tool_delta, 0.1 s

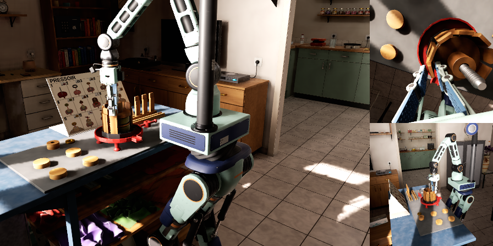R -297 381 1250, 0 100 0, 8 0 100, 22. Base. Camera 1363, 0 33 94, 100 -1 0

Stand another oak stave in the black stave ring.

R500500500 B500500500
